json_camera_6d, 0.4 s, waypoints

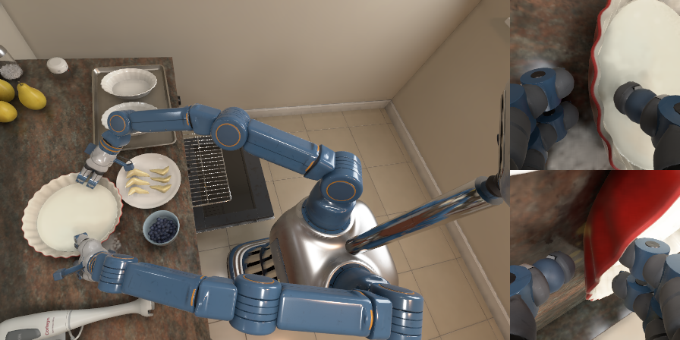R -508 18 850, -64 70 31, 13 50 -86, 28, tips 0 -26 116, 15 25 118, -15 25 118. L -468 228 747, -77 0 64, -13 -98 -16, 27, tips 0 25 115, 15 -24 117, -15 -24 117. Camera 1792, 17 -45 -88
{"right": {"position": [-0.508, 0.018, 0.850], "rotation": [0.759, 0.506, 0.410, 0.130, 0.499, -0.857], "gripper": 0.028, "thumb": [0.000, -0.026, 0.116], "index": [0.015, 0.025, 0.118], "middle": [-0.015, 0.025, 0.118]}, "left": {"position": [-0.468, 0.228, 0.747], "rotation": [-0.628, 0.207, -0.750, -0.135, -0.978, -0.158], "gripper": 0.027, "thumb": [0.000, 0.025, 0.115], "index": [0.015, -0.024, 0.117], "middle": [-0.015, -0.024, 0.117]}}

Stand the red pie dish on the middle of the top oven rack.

{"right": {"position": [-0.508, 0.017, 0.850], "rotation": [0.759, 0.506, 0.410, 0.130, 0.500, -0.856], "gripper": 0.029, "thumb": [0.000, -0.026, 0.116], "index": [0.015, 0.025, 0.118], "middle": [-0.015, 0.025, 0.118]}, "left": {"position": [-0.469, 0.227, 0.746], "rotation": [-0.627, 0.207, -0.751, -0.135, -0.978, -0.158], "gripper": 0.027, "thumb": [0.000, 0.026, 0.116], "index": [0.015, -0.025, 0.117], "middle": [-0.015, -0.025, 0.117]}}
